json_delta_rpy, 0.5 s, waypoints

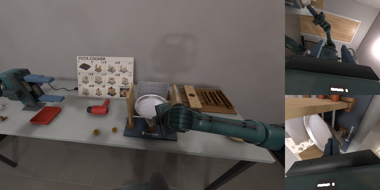R 459 -21 898, 62 24 -75, -69 -29 -67, 3. L 360 311 1101, 0 -100 -1, 0 -1 100, 60. Base. Camera 115 10 1297, 78 9 -61, 11 -99 0

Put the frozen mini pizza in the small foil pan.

{"right": {"position": {"x": -0.2, "y": 0.0, "z": -0.3}, "rotation": {"roll": 0.0, "pitch": 0.1, "yaw": 0.0}, "grip": 0.16}, "left": {"position": {"x": -0.5, "y": -0.4, "z": 0.5}}, "base": {"forward": 0.5, "left": 0.0, "turn_left": 0.0}}
